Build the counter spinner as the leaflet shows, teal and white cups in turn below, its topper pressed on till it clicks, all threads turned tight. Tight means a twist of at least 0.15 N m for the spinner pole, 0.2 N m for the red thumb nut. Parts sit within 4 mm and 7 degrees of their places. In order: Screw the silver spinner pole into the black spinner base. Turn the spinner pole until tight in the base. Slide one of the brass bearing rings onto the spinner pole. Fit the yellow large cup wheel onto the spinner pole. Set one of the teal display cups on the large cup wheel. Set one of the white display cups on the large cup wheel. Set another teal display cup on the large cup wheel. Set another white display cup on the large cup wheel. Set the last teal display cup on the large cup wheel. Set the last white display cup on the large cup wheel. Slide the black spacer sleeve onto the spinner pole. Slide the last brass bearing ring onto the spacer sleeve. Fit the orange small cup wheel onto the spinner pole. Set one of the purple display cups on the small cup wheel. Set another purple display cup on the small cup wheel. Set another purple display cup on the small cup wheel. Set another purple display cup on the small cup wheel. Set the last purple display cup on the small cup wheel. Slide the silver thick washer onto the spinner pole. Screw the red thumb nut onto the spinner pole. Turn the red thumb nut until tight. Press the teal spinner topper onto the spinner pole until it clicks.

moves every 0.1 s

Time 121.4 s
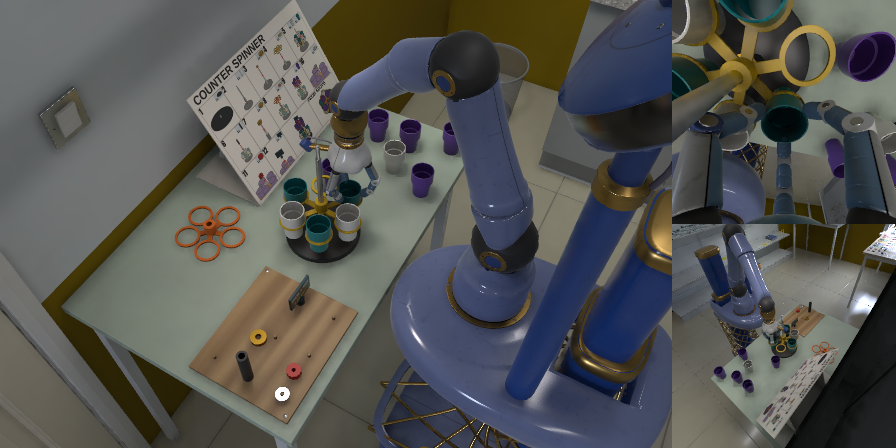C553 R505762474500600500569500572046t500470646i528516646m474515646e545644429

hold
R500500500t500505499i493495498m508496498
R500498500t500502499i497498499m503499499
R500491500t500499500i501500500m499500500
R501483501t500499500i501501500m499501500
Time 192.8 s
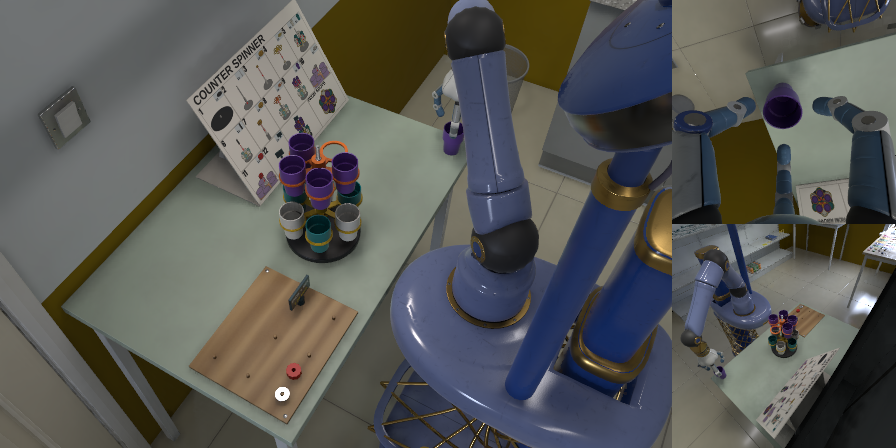C553 R569765528499600500404499473071t500457646i537522646m462522646e555657462

R500507501t500505500i496497500m504498500
R500514502
R500517502m504498500
R500515501t500505500i496498500m504498500
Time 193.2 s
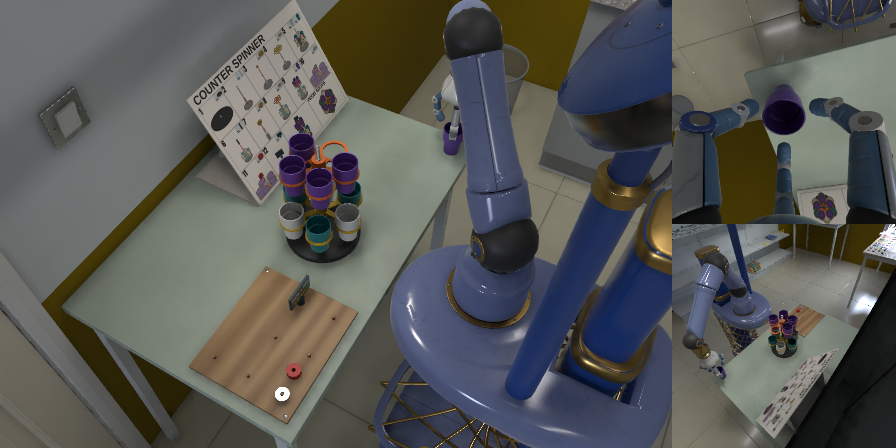C553 R569770529500600500404499473063t500461646i534519646m466520646e555659465

R500510500i496498500m504498500
Rt500504500i496498500m504498500
Rt500504500i496498500m504498500
Rt500504500i496498500m504498500
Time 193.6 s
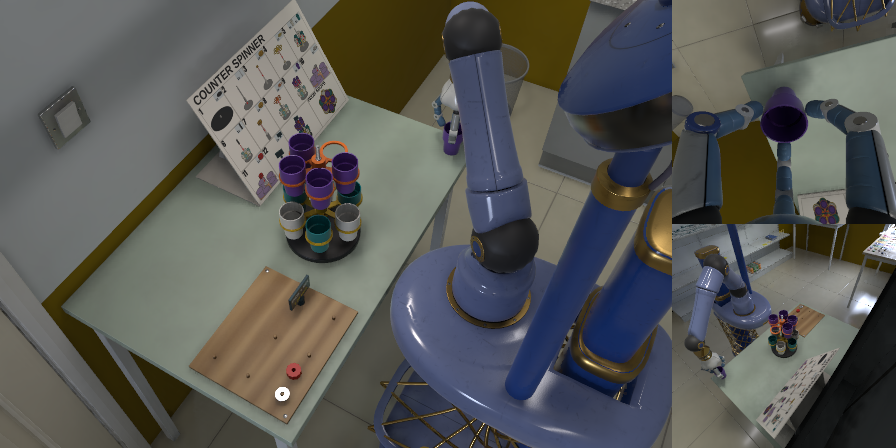C553 R569772529500600500404499473053t500466646i530517646m470518646e555661466

Rt500504500i496498500m504498500
Rt500504500i496498500m504497500
Rt500499500i499500500m500499500
R499498500t500503499i495497499m504497499
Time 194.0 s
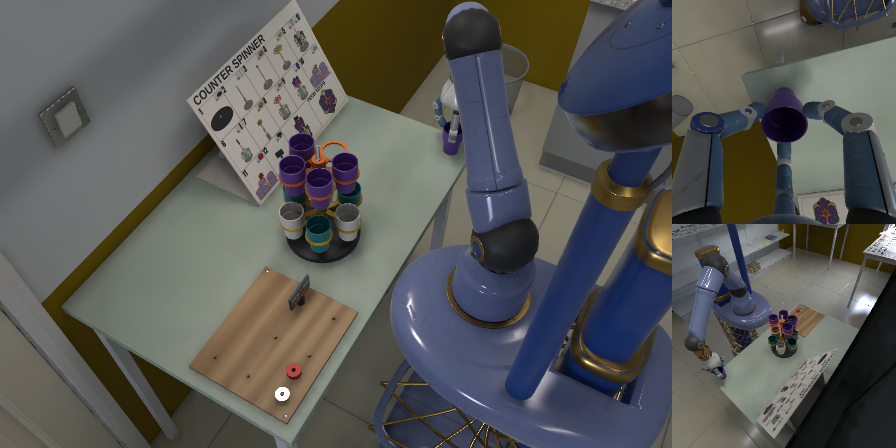C553 R569772529500600500404499473048t500469647i528516647m472516647e554660466

R498491499t500507498i491495497m508495497
R495482496t500510497i489493496m512494496
R486473489
R476469483
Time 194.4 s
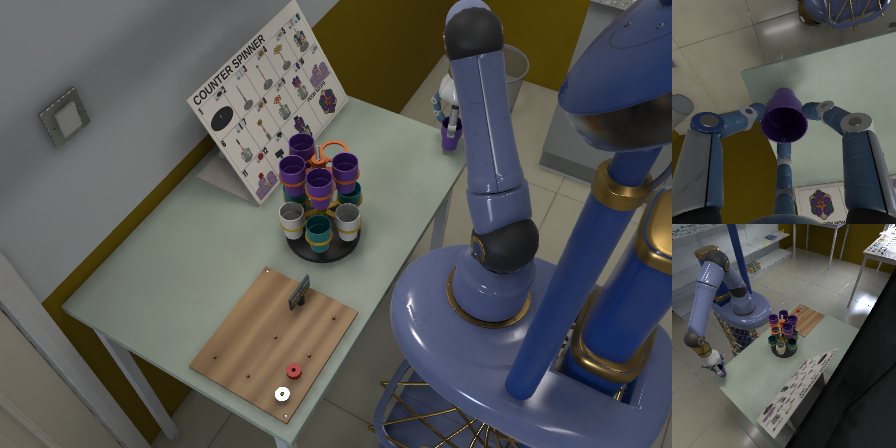C553 R566766527499600500404499473046t500470646i527515646m473516646e554657461

R469467478
R466466476
R465465475
R465466475499499500500
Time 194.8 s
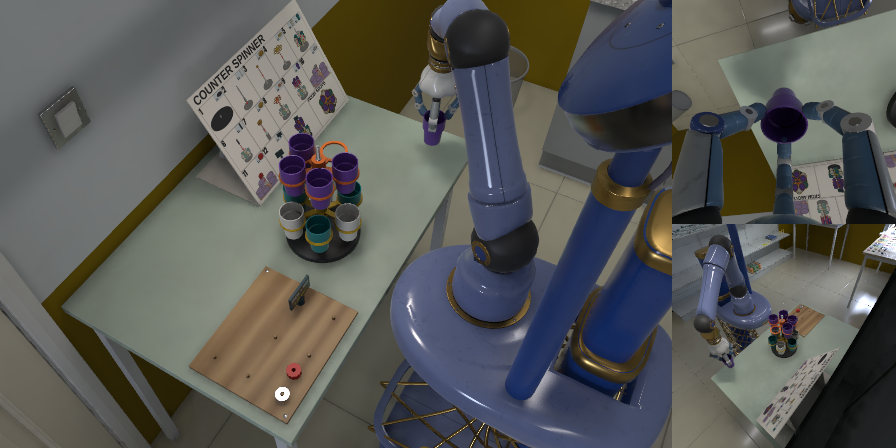C553 R553751518500600501404500473046t500470646i527515646m473516646e552648447

R465466475
R465466475
R465465475
R465465475
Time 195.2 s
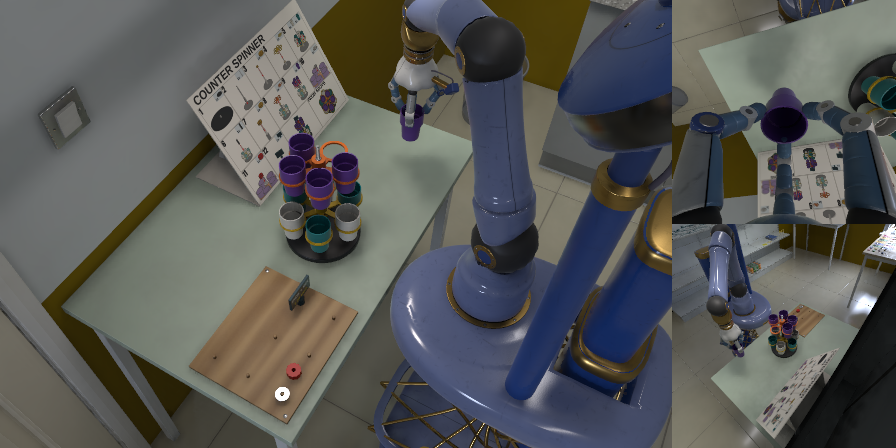C553 R538737507500600500404500472046t500470646i527515646m473516646e555643434

R465466475499499500500
R464467475
R463467474
R463468474
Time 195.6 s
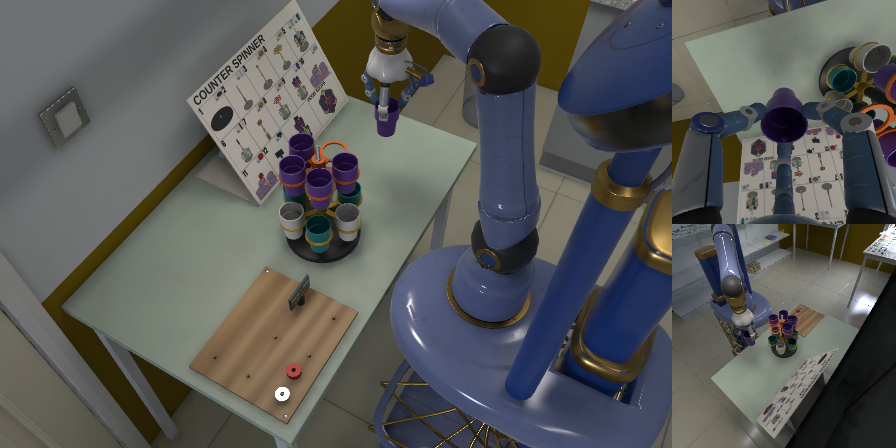C553 R523723497500600500404500471046t500470646i527515646m473516646e558641426

R461472473
R459478471
R459488470499499501500
R462497472
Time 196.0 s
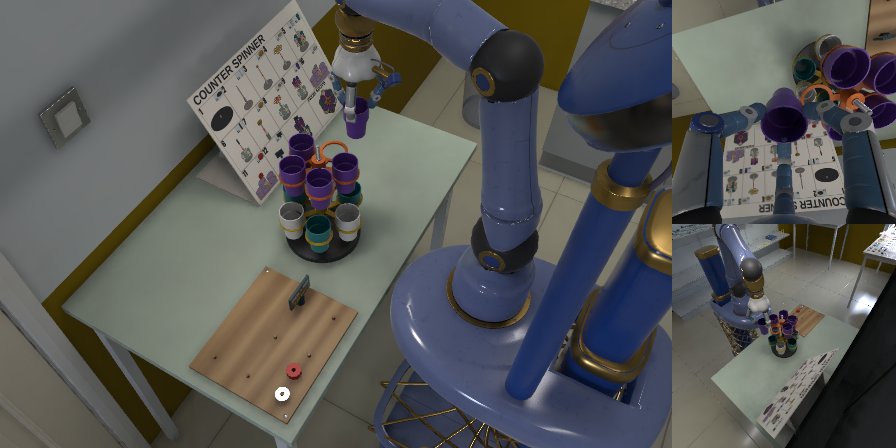C553 R507714485500600500404500471046t500470646i527515646m473516646e557640422

R469502478
R479505485
R489504492
hold
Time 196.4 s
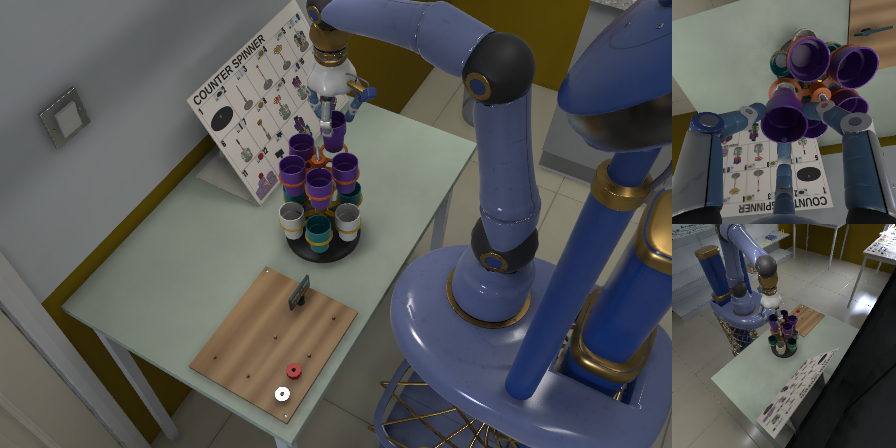C553 R497716478500600500404500471046t500470646i527515646m473516646e555641422

hold
hold
hold
R501510499
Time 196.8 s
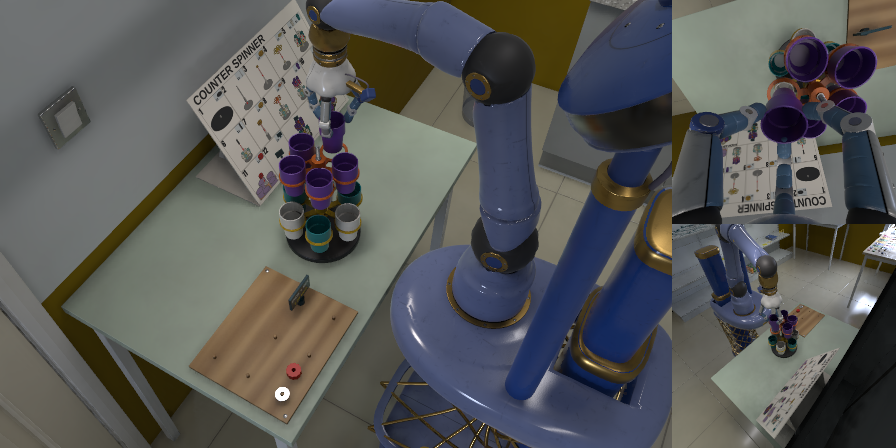C553 R497716478500600500404500471046t500470646i527515646m473516646e555641422

R502520498
R502526499
R501526500
R500522500
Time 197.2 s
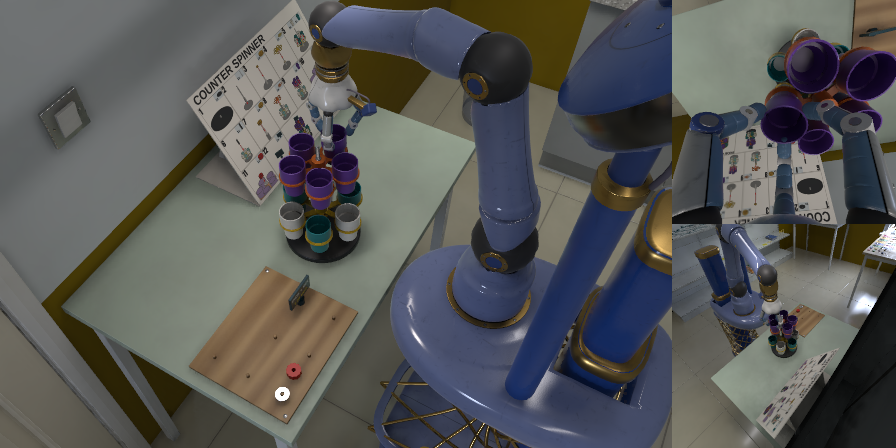C553 R498725478500600499404500471046t500470646i527515646m473516646e554641423

R500515500
R500508500
hold
hold
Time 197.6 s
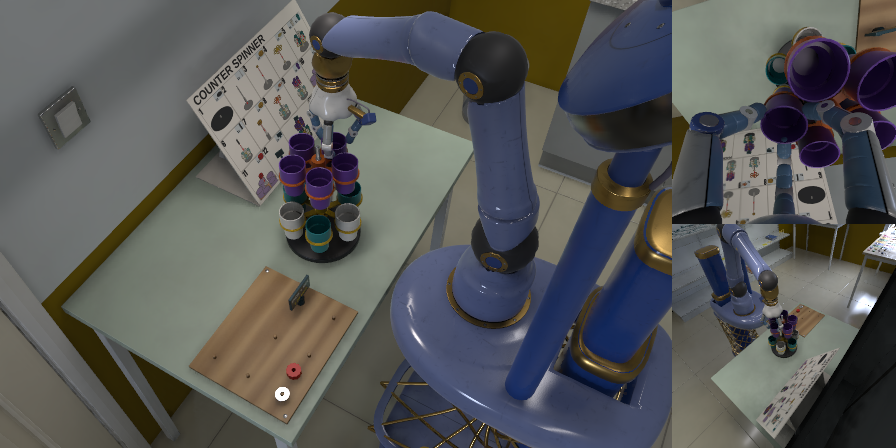C553 R498729478500600500404499471046t500470646i527515646m473516646e553641423

Rt500506498i492495497m507495497
R500498500t500502499i497498499m502498499
R500489500t500499500i501500500m499500500
R499481499500499500500t500499500i501501500m499501500
R498480491500496500500t500498500i502501500m499501500
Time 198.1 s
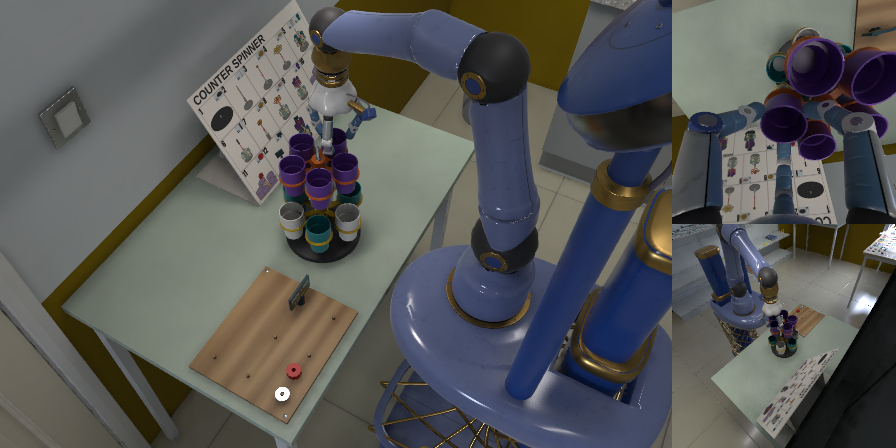C553 R498725478499600500405499470049t500468646i528516646m472516646e554641423

R495484480500493499500t500498500i502501500m498502500
R487488466500494500500t500495500i505503500m495503500
R480491455t500494500i506503500m495503500
R481496449500502500500t500495500m496502500
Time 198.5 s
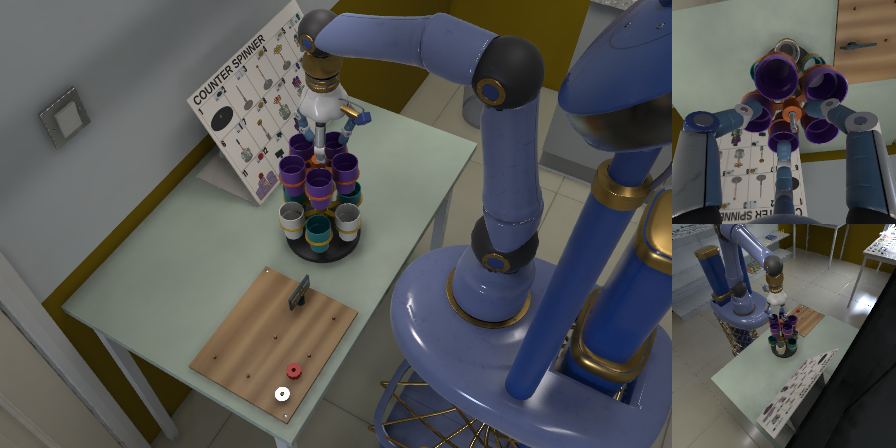C553 R492720465499600500407500463058t500463646i532518647m468519646e557640419

R486501445499505500500t500497500
R490508443499505500500i501501500
R492515444499504500500
R493522447499503500500
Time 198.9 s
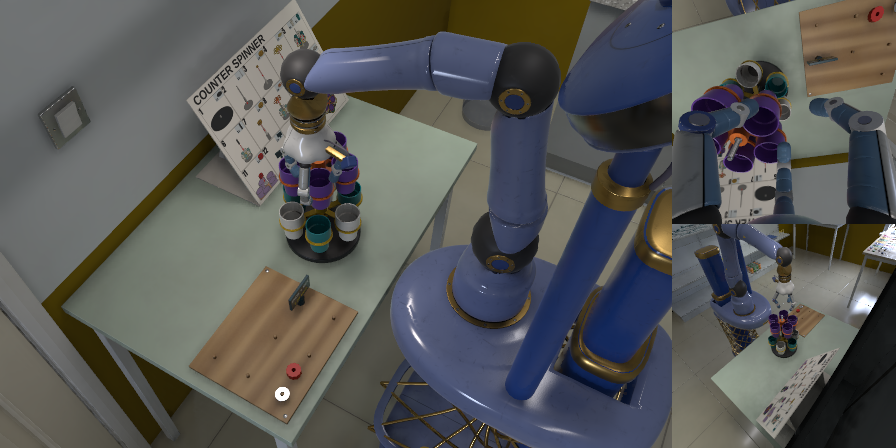C553 R488723442500600501405500469063t500460646i535520647m466520646e561639414

R492526449499503500500
R491530451
R491532452
R491534453
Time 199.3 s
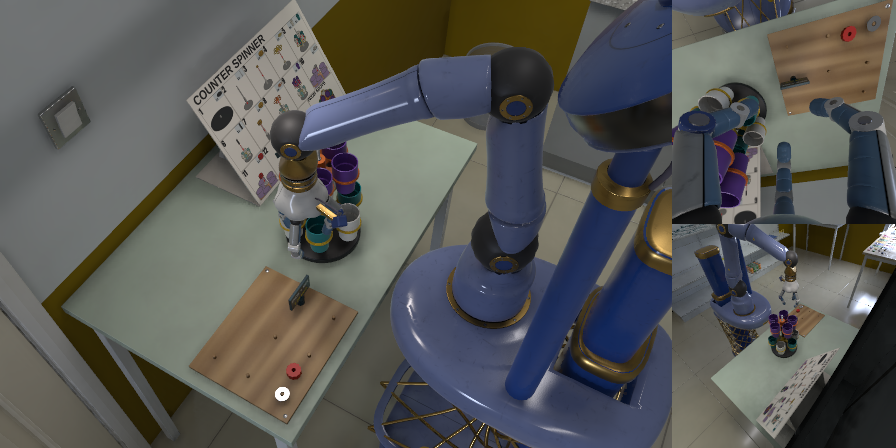C553 R484735421500600501404501472063t500460646i535520647m466520646e558639413

R491535454
R490536455
R490536456e471508489
R489536456
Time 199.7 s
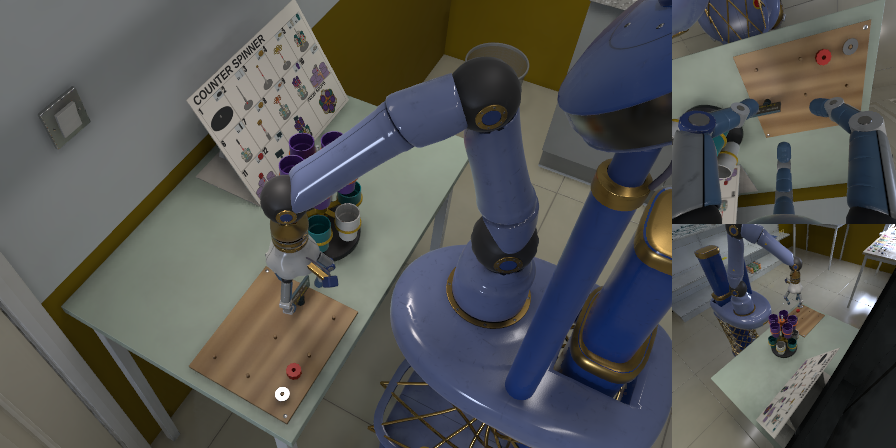C553 R480750402501600501404501472063t500460646i535520647m466520646e547642410

R489537455
R489537456
R489537457
R489536458499499501500
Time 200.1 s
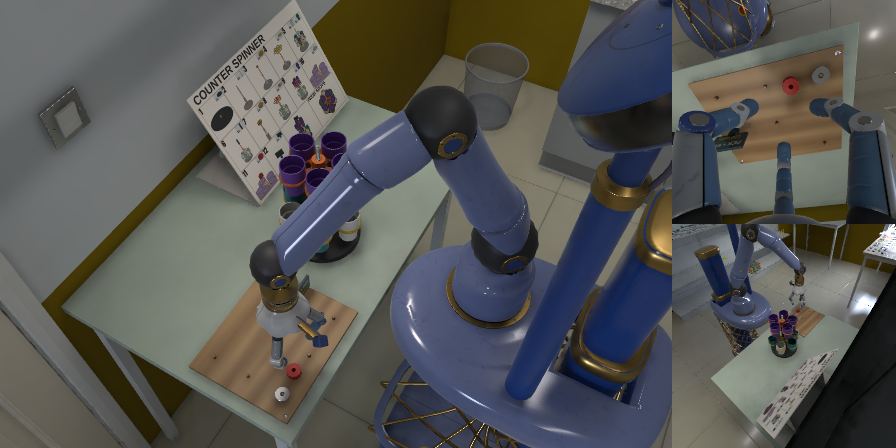C553 R476765384501600501404501472063t500460646i535520647m466520646e532648403

R490534461
R492528469
R494520478
R496510489
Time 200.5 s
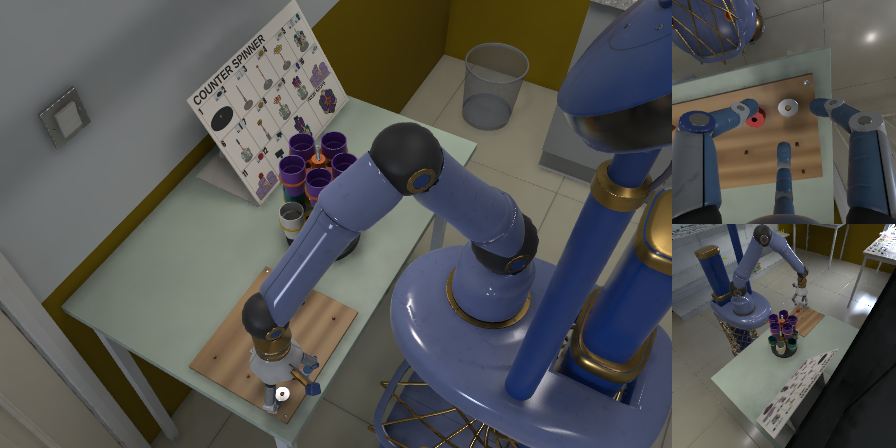C553 R472777370500600500404501471063t500460646i535520647m466520646e522655395

hold
R500500500
hold
R500501500t500502500i498499500m502499500
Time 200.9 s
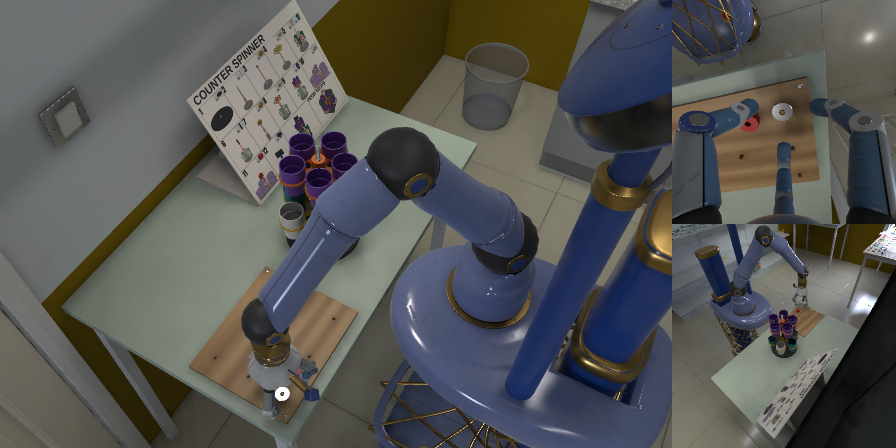C553 R472778369500600500404500471063t500460646i535520647m466520646e522656394

R500505501t500505500i496498500m504498500
R501510502
R500512502t500505500i496498500m504498500
R500511501t500504500i496497500m504498500
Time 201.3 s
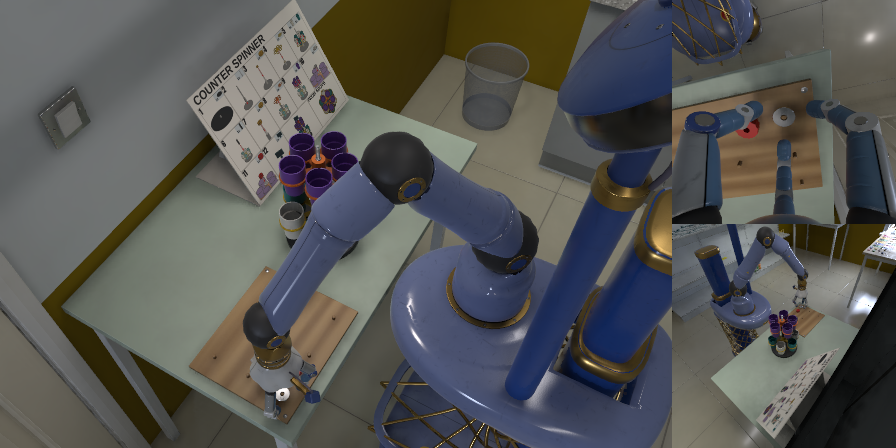C553 R472782370500600500404500471053t500466646i530518647m470518646e520657394

R500507500t500504500i496497500m504498500
Rt500504500i496497500m504498500
Rt500504500i496498500m504498500
Rt500504500i496498500m504498500
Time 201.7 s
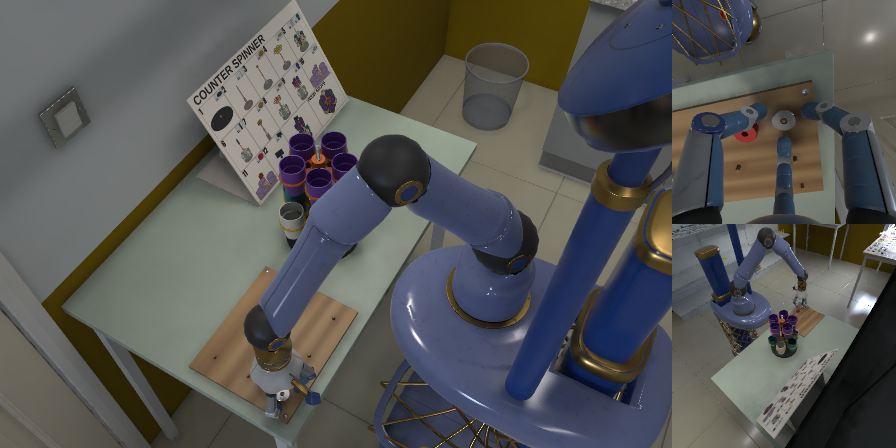C553 R472783370500600500404500471043t500471646i526515647m475515646e519658393

Rt500504500i496498500m503498500
Rt500504500i496498500m503497500
Rt500504500i496498500m503497500
Rt500504500i496498500m504498500
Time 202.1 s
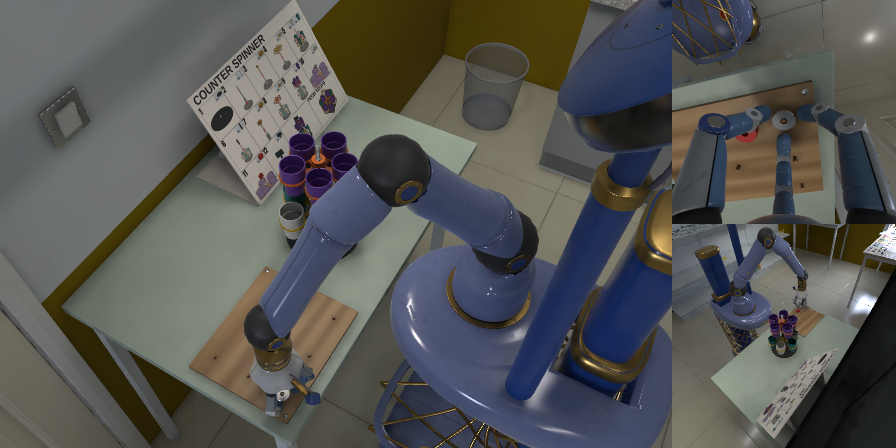C553 R472783370500600500404500471033t500476646i521512647m478512646e519658393

Rt500504500i496498500m504498500
Rt500504500i496498500m504498500
Rt500504500i496498500m504498500
Rt500504500i496497500m504498500
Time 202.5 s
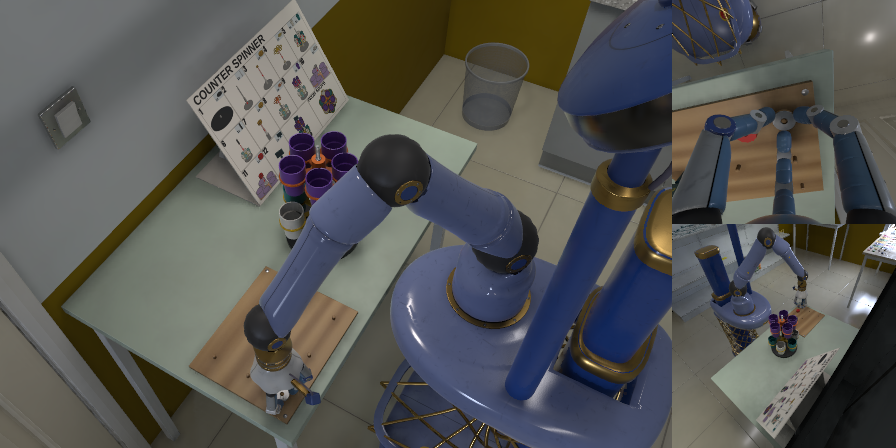C553 R472783370500600500404500471024t500481646i517510647m483510646e519658393

Rt500504500i496497500m504498500
Rt500501500i498499500m501499500
Rt500503498i494497497m505497497
Rt500505497i493496495m507496496
Rt500506498i492495496m507496497
hold
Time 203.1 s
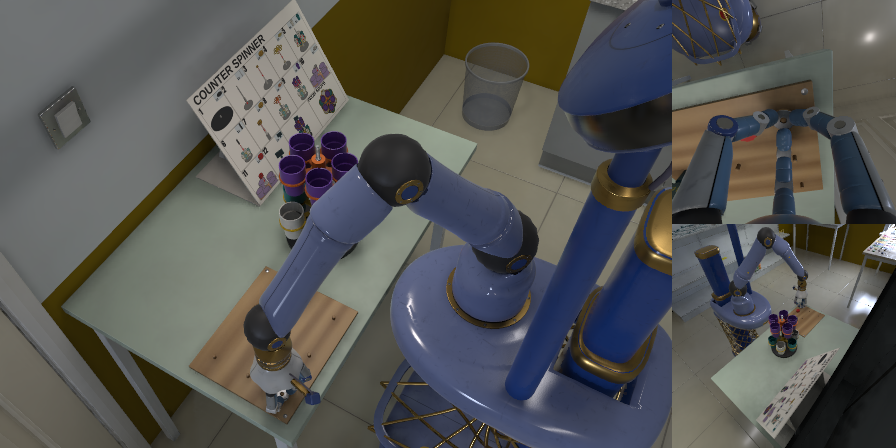C553 R472783370500600500404500471015t500485645i513507645m486508645e519658393

Rt500503499i494497498m506497498
Rt500503499i493496497m507496497
R501496501t500504498i492496496m508496496
R501487503i491495496m508495496
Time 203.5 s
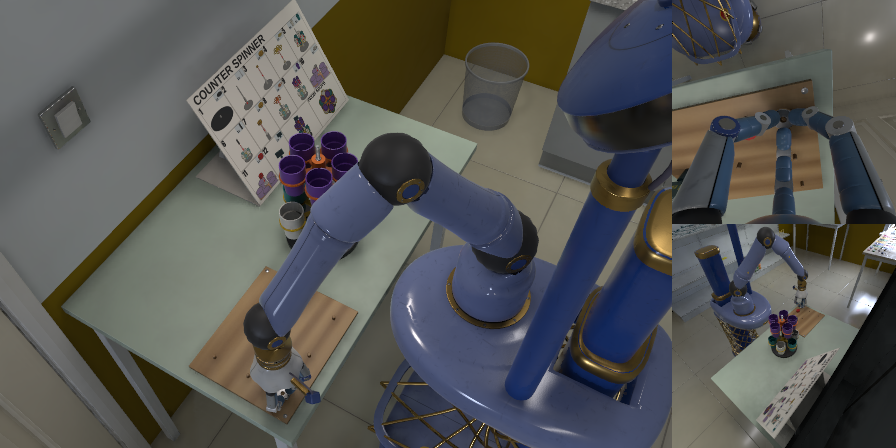C553 R472782370500600500404500471013t500486645i513507645m487507645e519658394

R502477511t500505498
R504470523
R506467534i491496495
R507465540
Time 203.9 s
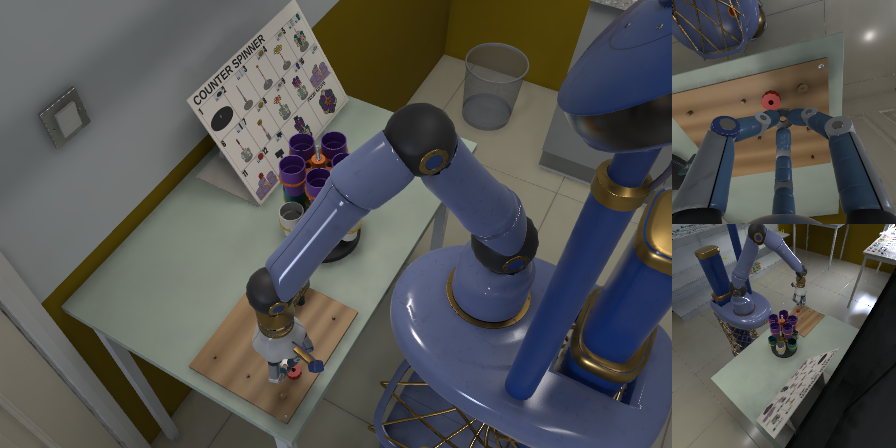C553 R474769380499600499404499471013t500486645i513506646m487507645e527651400

R508465543
R508465543
R508465543501501499500
R508464544
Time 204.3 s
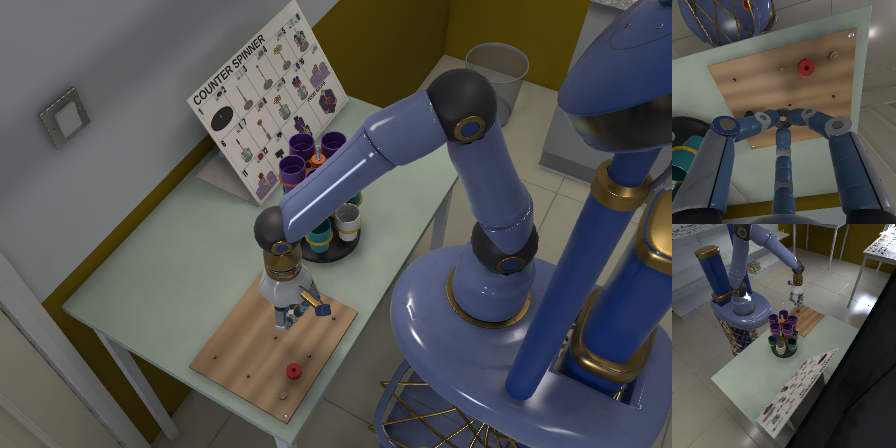C553 R477755398499600500404499472013t500486645i513506646m487507645e541644408

R508464543
R508465543
R508466544
R508466545500501499500
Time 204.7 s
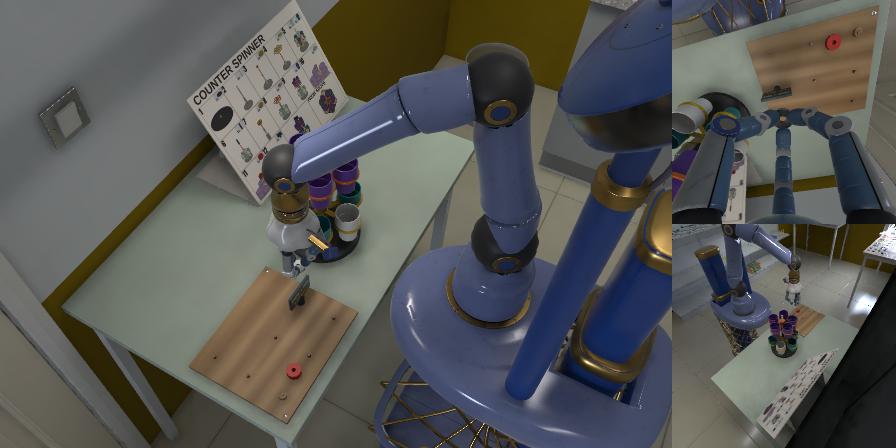C553 R481740416500600499404499472013t500486645i513506646m487507645e552640412

R508466545
R508467545
R508469547501500500500
R508472548
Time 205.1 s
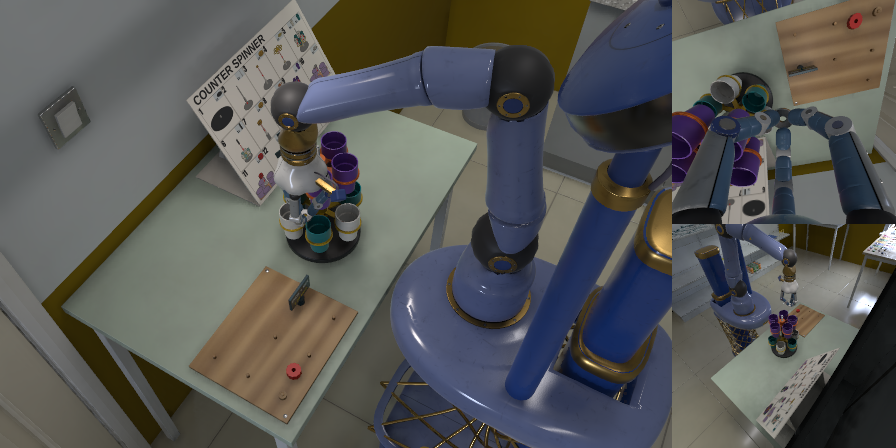C553 R484727435499600499404499473013t500486645i513506646m487507645e559639414

R509474549
R509475550501499499500
R509477549
R508480548
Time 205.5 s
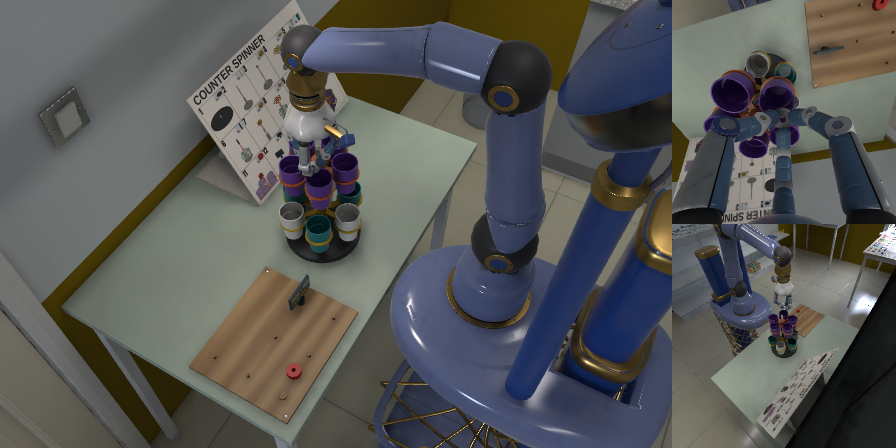C553 R488716455500600499404499472013t500486645i513506646m487507645e559639416

R507484542
R506489532
R504493519
hold
